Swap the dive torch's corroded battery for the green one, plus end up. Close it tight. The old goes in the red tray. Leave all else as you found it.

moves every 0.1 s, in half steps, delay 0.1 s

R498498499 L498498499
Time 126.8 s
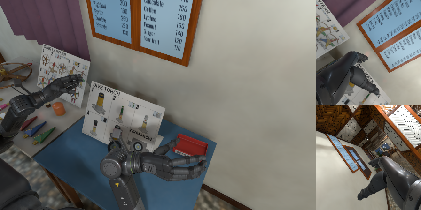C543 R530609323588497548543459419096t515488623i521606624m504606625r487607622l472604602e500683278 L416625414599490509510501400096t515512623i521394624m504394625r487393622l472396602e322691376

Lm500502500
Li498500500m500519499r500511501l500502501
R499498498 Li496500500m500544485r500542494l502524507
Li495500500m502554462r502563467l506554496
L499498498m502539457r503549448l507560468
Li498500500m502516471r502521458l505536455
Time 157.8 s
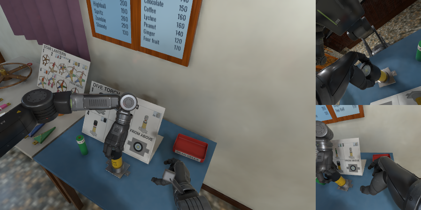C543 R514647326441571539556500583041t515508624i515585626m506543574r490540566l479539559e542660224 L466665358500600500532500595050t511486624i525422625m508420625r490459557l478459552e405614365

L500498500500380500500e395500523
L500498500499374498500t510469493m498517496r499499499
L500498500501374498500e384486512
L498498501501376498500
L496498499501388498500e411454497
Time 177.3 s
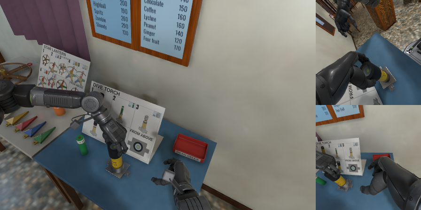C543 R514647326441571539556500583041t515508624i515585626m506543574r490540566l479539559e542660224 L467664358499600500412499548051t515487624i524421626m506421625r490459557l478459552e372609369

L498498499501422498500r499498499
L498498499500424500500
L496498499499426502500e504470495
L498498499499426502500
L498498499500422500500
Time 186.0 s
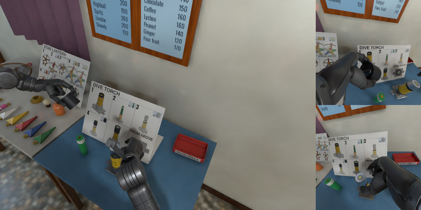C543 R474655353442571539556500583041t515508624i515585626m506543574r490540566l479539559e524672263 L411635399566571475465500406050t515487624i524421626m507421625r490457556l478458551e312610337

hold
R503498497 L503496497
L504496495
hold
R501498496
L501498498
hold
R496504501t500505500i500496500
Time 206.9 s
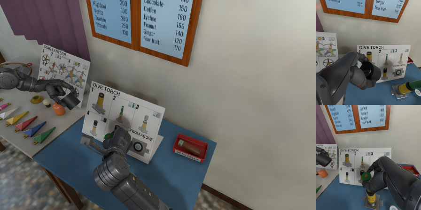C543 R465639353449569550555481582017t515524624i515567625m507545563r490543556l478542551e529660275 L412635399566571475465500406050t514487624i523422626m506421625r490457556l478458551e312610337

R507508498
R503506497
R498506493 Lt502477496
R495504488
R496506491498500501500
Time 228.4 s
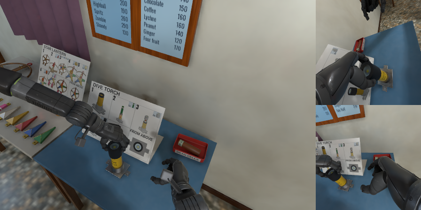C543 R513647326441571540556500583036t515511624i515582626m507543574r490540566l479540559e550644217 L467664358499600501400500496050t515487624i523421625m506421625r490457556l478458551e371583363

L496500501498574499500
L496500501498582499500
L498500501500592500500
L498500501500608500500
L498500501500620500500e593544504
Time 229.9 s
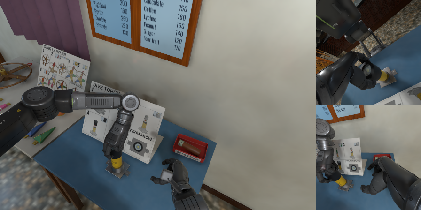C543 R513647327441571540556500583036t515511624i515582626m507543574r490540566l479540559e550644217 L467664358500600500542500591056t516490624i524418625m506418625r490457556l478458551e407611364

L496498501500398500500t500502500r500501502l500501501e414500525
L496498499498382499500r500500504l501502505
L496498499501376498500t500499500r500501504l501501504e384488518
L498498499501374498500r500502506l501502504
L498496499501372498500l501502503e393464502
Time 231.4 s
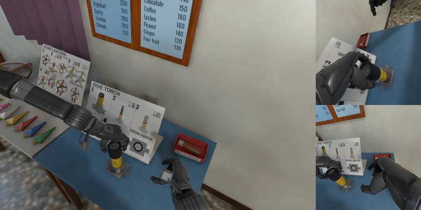C543 R512647327441571540556500583036t515511624i515582626m507543574r490540566l479540559e550644217 L466664358499600500405499468060t515491624i524416625m506416625r490460566l479461559e371585364

L500496500501404498500
L500498500500390500500e590488493
L500498500500380500500
L501498498500376500500e617490478
L499500498500374500500
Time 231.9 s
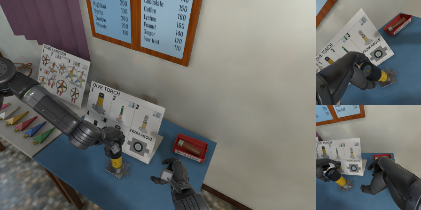C543 R512647327441571540556500583036t515511624i515582626m507543574r490540566l479540559e550644217 L467664358500600500464500407060t515491624i524416625m506416625r490460566l479461559e387584363

L498498499500374500500e607508471
L496500499499374502500
L496498499499374502500i500501500m500501500
L497500497499388502500t500495500i500505500m500505500e561532483
L496498499500406500500e547518482
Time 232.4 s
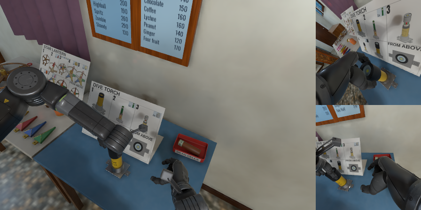C543 R513647327441571540556500583036t515511624i515582626m507543574r490540566l479540559e549644217 L466664358500600500563500422059t515491624i524416625m506416625r490460566l479461559e411588358

L497498497500436500500t500495500i500505500m500505500
L498496499500468500500t500499500i500501500m500501500
Lt501490499i499505500m500504499r500500498l500500499e507500496
Lt502482498i499509499m500508498r500500497l501500497
Lt502478497i499511499m500510498
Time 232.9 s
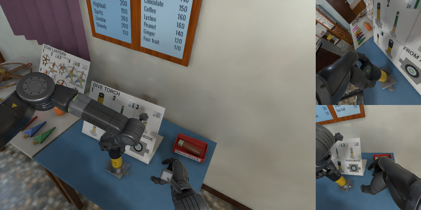C543 R512647327441571540555500583036t515511624i515582626m507543574r490540566l479540559e550644217 L466664358500600500587500451052t514487624i524420625m506420625r490460565l479461559e417590356

L498496499501506498500t503479497m500510498r500500497l501499497
L496498499501532498500t503477496i499512498m500512497r500500497
L498498499501562498500l500500498
L498498499500592500500r499500497l500500498e462468508
L498498499500612500500
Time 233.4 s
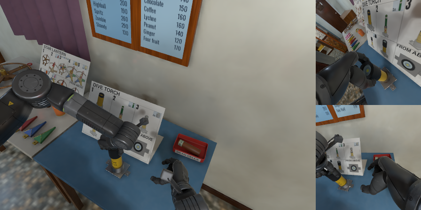C543 R512647327441571540556500583036t515511624i515582626m507543574r490540566l479540559e550644217 L466664358500600500571500430050t516486624i524420625m506421625r491460561l479461555e415588356

L498498501500624500500m500511498r500499497l500499498
L498498501500626500500e411480526
L498498499500622500500
L498498499500624500500t501477496r500499498l500499499e395498523
L498498499500624500500
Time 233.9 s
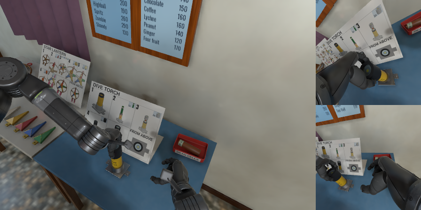C543 R512647327441571540555500583036t515511624i515582626m507543574r490540566l479540559e550644217 L466664358500600500477500403050t516486625i524421625m506421625r490459557l479460552e397582361

L498498499501622498500e389510515
L498498499501608498500r499498499l500499499
L497498497500594500500e443488496
L497498497498584499500
L498498499498572499500
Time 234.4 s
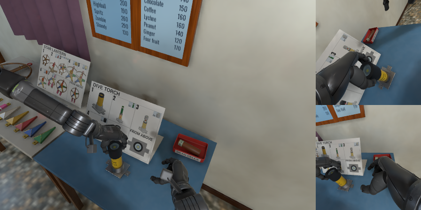C543 R512647327441571540556500583036t515511624i515582626m507543574r490540566l479540559e550644217 L466664358499600501409500459050t516486624i524420625m506421625r490457556l478458551e375584364

L498498499498564499500e482516505
L498498499500562500500e478556519
L498498499500562500500e476586526
L498498499500570500500e486608527
L498498499500578500500
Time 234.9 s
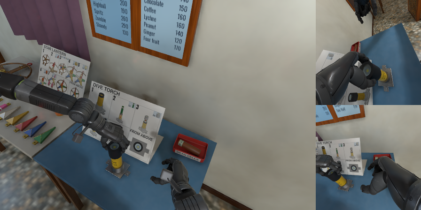C543 R512648327441571540556500583036t515511624i515582626m507543574r490540566l479540559e550644217 L466664358499600500401499512050t516486624i524420625m506421625r490457555l478458551e369591366

L496498499501586498500
L496498499501600498500
L498498499500614500500e579546507
L498498499500624500500
L498498499500626500500e619516491
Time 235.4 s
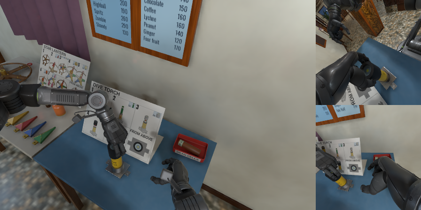C543 R512647327441571540556500583036t515511624i515582626m507543574r490540566l479540559e550644217 L467664358500600500440500580050t516486624i524420625m506421625r490457555l478458551e376609370

L496498499500626500500t499478496m501511497
L496498499502624501500t499483497i499509499m501508498e614498475
L496498499502610501500t500494500i500503500m500503500
L498498499502586501500t501500500i500499500m499500500
L496498499502552501500t501501500i500498500m499499500
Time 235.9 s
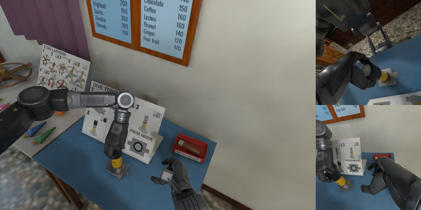C543 R513648327441571539556500583036t515511624i515582626m507543574r490540566l479540559e550644217 L467664358501600499533501594052t516487625i524420625m506421626r490457555l478458551e402612366

L496498501502518501500t500501500i500498500m500498500
L496498501502476501500t499502500i500498500m500497500e488494505
L498498501502442501500t499503500i500497500m500496500
L496498501502410501500i500498500
L496500499500388500500r500502504l500502503e403502526
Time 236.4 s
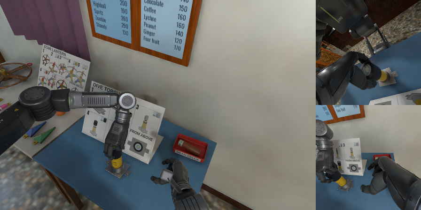C543 R513647327441571540555500583036t515511624i515582626m507543574r490540566l479540559e550644217 L467664358500600500525500597059t516491625i524416625m505417626r490457555l478458551e404611365

L496498501500376500500t499500500i499500500m501499500l500501503
L498496499501376498500m501500500r500502507l500501503e381486515
L498498499501374498500r500500504l501502504e388476507
L499496498499378498500t500499500r500500504e402456499
L498496499499390498500l501501503e428438491
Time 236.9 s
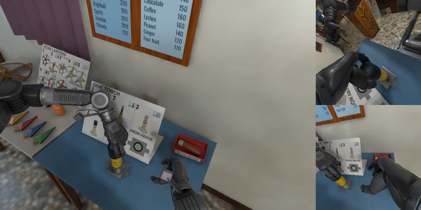C543 R512647327441571540555500583036t515511624i515582626m507543574r490540566l479540559e550644217 L466664358499600501431499572061t515491625i524416625m506416626r490459563l478461556e379610370

L498498499501408498500r500500502
L498496499501418498500r500500502l501500502
L499498498501424498500l500500502
L497498497501430498500r500501501
L497498495500432500500e509460490
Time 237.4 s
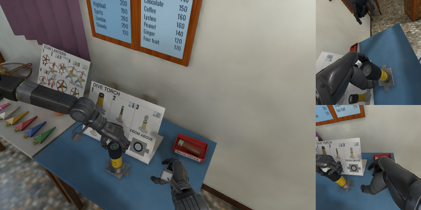C543 R512647327441571539555500583036t515511624i515582626m507543574r490540566l479540559e550644217 L466664358500600500400500506060t515491625i524416625m506416626r490459566l479461559e368594367

L497498497500430500500e508504502
L498498499500418500500
L499496502501408498500
L502496501501398498500
L502496501500386500500
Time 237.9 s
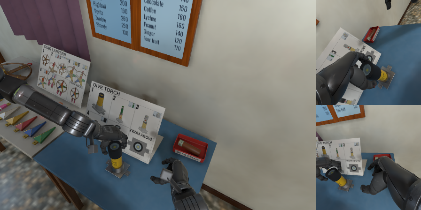C543 R512647327441571540556500583036t515511624i515582626m507543574r490540566l479540559e550644217 L466664358500600500418500443060t515491625i524416625m506416626r490460566l478461560e372592366

L500498500500378500500e614490490
L498498499500374500500
L498498499502374501500e617498476
L497498497499374502500
L497498497499374502500
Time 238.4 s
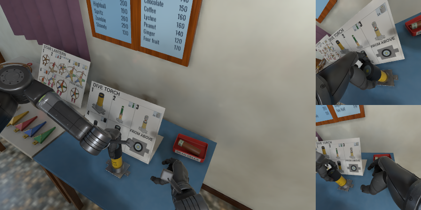C543 R513648327441571539556500583036t515511624i515582626m507543574r490540566l479540559e550644217 L467664358501600500505500400060t515491625i524416625m506416626r490460566l478461560e396591364

L497498497499376502500i500501500m500501500e585502467
L496500499499386502500t500496500i500505500m500505500e574482461
L498496499500404500500i500505500m500505500e557470462
L498498499500434500500t500496500i500505500m500506500
L498496499500468500500t500499500i500501500m500501499
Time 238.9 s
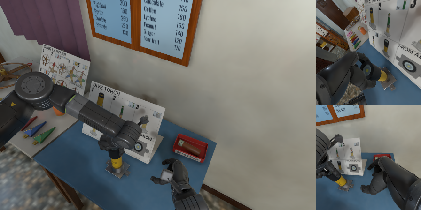C543 R513647327441571540556500583036t515511624i515582626m507543574r490540566l479540559e550644217 L466664358500600500583500444054t515489625i524420625m506419626r490460566l478461560e415591357

Lt500492499i500504500m500506498r500500499l501500499
Lt501483498i499508500m500509498r500500497l501500497
Lt502478497i499511499m500511498
Lr500500497l501500497
Lt501478496i499512498m499513497r500500497l501499497
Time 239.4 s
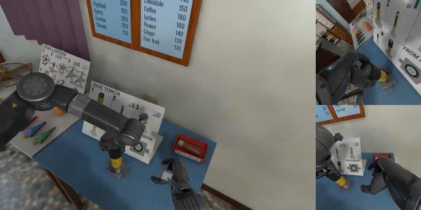C543 R512647327441571540556500583036t515511624i515582626m507543574r490540566l479540559e550644217 L467664358500600500587500451051t515486624i524421626m507420625r490460563l479461557e417591356

L496498499500518500500
L496498499500546500500r500500497l500500498
L498498499500578500500t501478496l500500498e471474506
L498498499500604500500r500499497l500500498
L498498499500618500500e439466516
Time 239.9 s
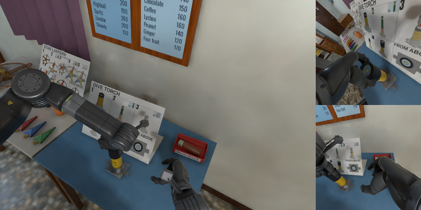C543 R512647327441571540555500583036t515511624i515582626m507543574r490540566l479540559e550644217 L467664358500600500564500423050t516486624i524421625m506421625r490460559l479460553e414588357

L498498499500624500500
L496498499500624500500r500499498l500499499
L496498499500624500500e394494527
L496498499500624500500
L496498499498624499500r499498499l500499499e384506518
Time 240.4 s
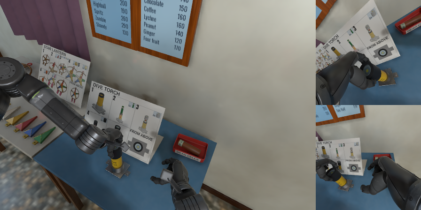C543 R512648327441571540555500583036t515511624i515582626m507543574r490540566l479540559e549644217 L467664358499600500467500406050t516487624i524421625m506421625r490459556l478459551e394583362

L496498499499616498500
L496498499499600498500e427502501
L496500499500588500500e458488494
L496498499500578500500
L498498501500568500500
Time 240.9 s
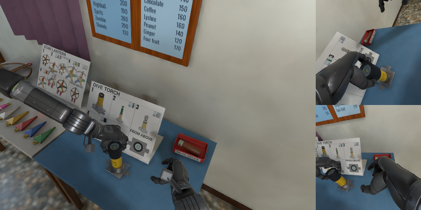C543 R512647327441571540556500583036t515511624i515582626m507543574r490540566l479540559e550644217 L466664358499600501406500466050t516486624i524421625m506420625r490457556l478458551e374584364

L498498501498560499500t499478496e482536511
L498498501498560499500e477572522
L498498501498564499500e479602527
L498498501500574500500e495602524
L498498501500582500500
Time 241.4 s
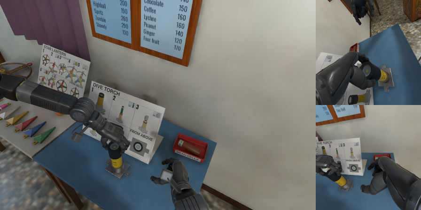C543 R512647327441571540556500583036t515511624i515582626m507543574r490540566l479540559e550644217 L466664358500600500402500518050t515486624i524421625m506421625r490457556l478458551e368594367

L498498501500592500500
L498498501500608500500
L498498501500620500500e589540503
L498498499500626500500
L498498499502628501500e618510487
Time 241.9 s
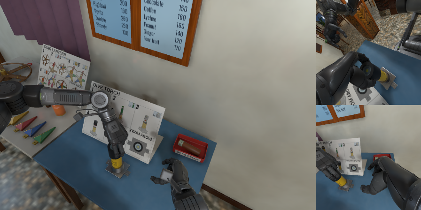C543 R512647327441571540556500583036t515511624i515582626m507543574r490540566l479540559e550644217 L466664358500600500449500586050t515486624i524421625m506420625r490457556l478458551e379611370

L498498499502626501500
L498498499502616501500t500489499i499506499m500506499e608494473
L498498499502600501500t501500500i500500501m500501500
L498498499501572502500t500501500i500499500m500499500
L498498499501536502500t499501500i500498500m500498500
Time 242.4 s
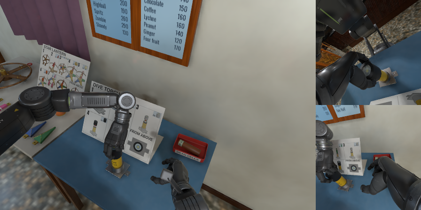C543 R513647327441571540556500583036t515511624i515582626m507543574r490540566l479540559e550644217 L466664358501600499539500592053t516488624i524420626m506420626r490457556l478458551e403612365

L498498501501498502500t499501500i500498500m500497500
L498498501502460501500t499502500i500497500m500497500e474496509
L498498499502426501500t499503500i500497500m500497500
L496498499502398501500t499502500r500501502l500501501e414498525
L496498499500382500500t499500500r500502506l501502505
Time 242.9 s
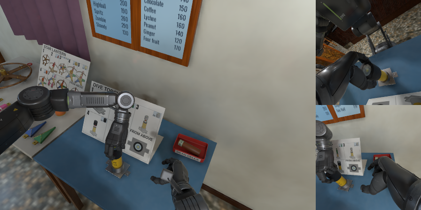C543 R512647327441571540555500583036t515511624i515582626m507543574r490540566l479540559e550644217 L467664358500600500517500599060t515491625i524416626m506416625r490457556l478458551e402612366

L496498501501374498500r500501504l500501504e384492520
L498498499501374498500r501503504l501501506
L498496499501374498500r501502504e395466503
L499496498499384498500l501501504e412448495
L498496499501400498500r500500502l500500502
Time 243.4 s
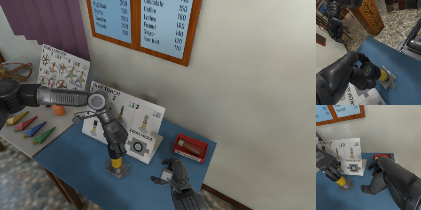C543 R512647327441571540555500583036t515511624i515582626m507543574r490540566l479540559e550644217 L466665358499600500424499565060t515491625i524416626m506415625r491461563l479461558e376609369

L498498499501412498500r499500502l500500501e468430487
L498498499501420498500r499499501
L499498498501426498500r500499501
L499496496500432500500e506446487
L499498496500434500500e507486498
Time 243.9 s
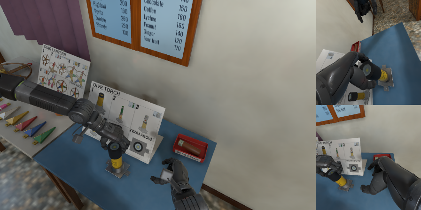C543 R512647327441571540555500583036t515511624i515582626m507543574r490540566l479540559e550644217 L466665358500600501400500501060t515491625i524416626m506415625r490460565l479461559e368592366

Re501498498 L498498499500424500500e505532510
L498498501501410498500e518558516
L499498502501398498500
L502496501501388498500
L501496498500380500500
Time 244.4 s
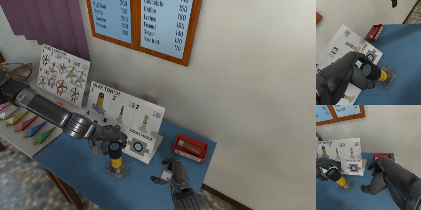C543 R512647327441571539556500583036t515511624i515582626m507543574r490540566l479540559e550644217 L466665358500600500424500435060t515491625i524416626m506415625r490460566l479461559e372597368

L501496498500376500500e616488488
L498498499502380501500t500496500i500503500m501504500e619486479
L498498499501396502500t500495500i500505500m501505500
L496498499501420502500m500505500e572500482
L496498499499456502500t500501500i500505500m500501500
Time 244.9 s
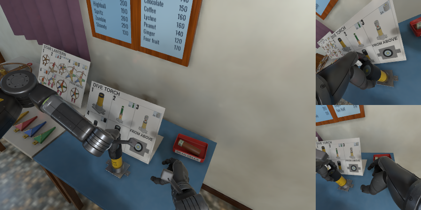C543 R513647327441571540556500583036t515511624i515582626m507543574r490540566l479540559e550644217 L467664358500600500508500400054t514488625i524419626m507419626r490460566l479461559e397596365

Lt501496500i499502500m500503500
Lt502487498i499506499m500506498r500500498l500500498
Lt502478497i499509499m499510498r500500497l501500497
Lt502478496i499510498m499510497
L498498499500520500500t501477496i499513498m500512497r500500497l501499497
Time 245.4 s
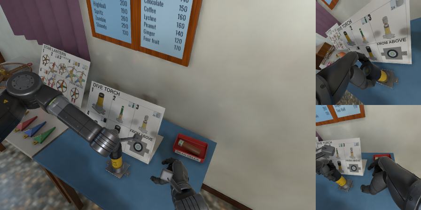C543 R512647327441571540555500583036t515511624i515582626m507543574r490540566l479540559e550644217 L467664358500600500520500402051t515486624i524421625m506420625r490460563l479461557e402596364

L496498499500548500500r500500497
L496498501501582498500r500500497l500500498e431492515
L498498501498606499500r500500497l500500498
L498498499500618500500e391500516
L498498499500624500500r500499498l500499498
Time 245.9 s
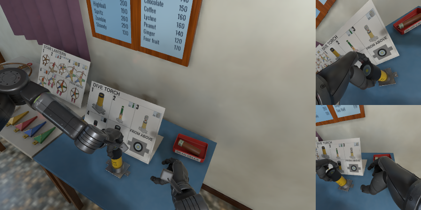C543 R512647327441571540556500583036t515511624i515582626m507543574r490540566l479540559e550644217 L467665358499600499465499406050t515486624i525421625m506421625r491460559l479460554e391595366

L496498499501618498500e397502503
L496500499499606498500e422490496
L496500499498596499500m500511498r499499499l500499499
L496498499498586499500
L496498501501578498500
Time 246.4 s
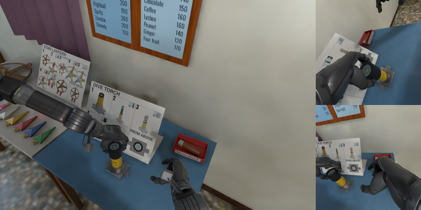C543 R513647327441571540556500583036t515511624i515582626m507543574r490540566l479540559e550644217 L466665358499600500404499471050t515486624i525421625m506420625r490459557l478459552e370594367

L498500501501574498500r500499499
L498498501500574500500e502530507
L498498501498576501500
L498498499498580499500
L498498499498590499500e541556510
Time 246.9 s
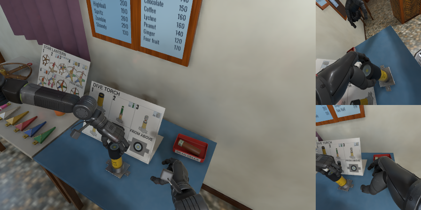C543 R513647327441571540556500583036t515511624i515582626m507543574r490540566l479540559e550644217 L466665358499600501405499532050t515486624i525421625m506421625r490458556l478458551e368600368

L498500499500606500500
L498498499500618500500e595534503
L498498499498624499500t499478496i498512498r500499499
L498498499499626502500
L498500499499626502500e623506478
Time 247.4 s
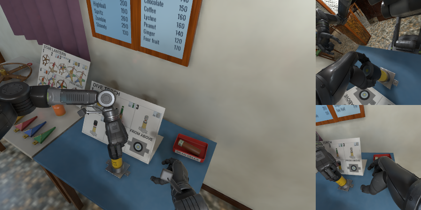C543 R512648327441571539556500583036t515511624i515582626m507543574r490540566l479540559e550644217 L466665358501600500468500595050t515486624i525421625m506421625r490457556l478458551e384611369

L498498499500618500500t500489499i499506500m500506499
L498498499500600500500t501500500i501500500m500501500
L498498499502568501500t501501500i500499500m500499500
L498498499501534502500t500501500i500499500m500498500
L496498499501498502500t499501500i500498500m500498500e502494499
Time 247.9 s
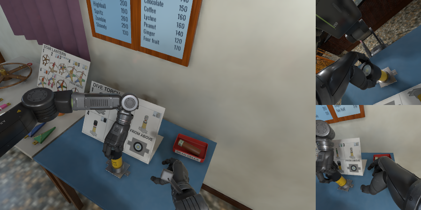C543 R513647327441571540556500583036t515511624i515582626m507543574r490540566l479540559e550644217 L467665358501600500547500589054t516488624i525419625m506419625r490457556l478458551e406612364

L496498499500466500500t499502500i500497500m500497500e479496508
L498498501502436501500t499503500i500497500
L498498501500406500500t500503500e422502523
L496500499500386500500t500501500i499499500r500500503l500501502
L496498499501378498500r500501504l500502505e383494522
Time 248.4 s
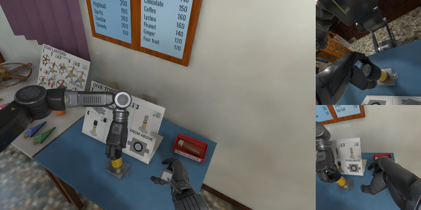C543 R512648327441571539555500583036t515511624i515582626m507543574r490540566l479540559e550644217 L467665358499600500503500600060t515492624i525416625m506416625r490457556l478459551e399612367

L498496499501376498500r500502507l500501504
L498496499501378498500r500501504e394470505
L499496498499384498500r500499503l500500502
L499496498499396498500r500500502e434440491
L499498498501406498500t500499500i500501500m500501500r500501504l501501504
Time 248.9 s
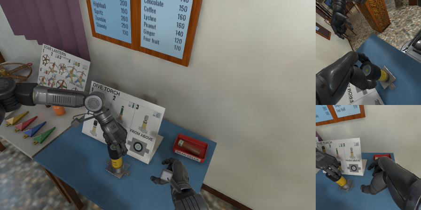C543 R512647327441571540556500583036t515511624i515582626m507543574r490540566l479540559e550644217 L466665358499600500417499556060t515491624i524416625m506416625r490458563l478460557e374607369

L498498499501420498500t500495500i500505500m500505500r500502503l501501503
Re502500501 L499498498501432498500e494430484
L498496499498454499500t500495500i500505500m500505500
L499496498500476500500t500499500i500501500m500501500
Lt501490500i499504500m500504499r500500498l500500498
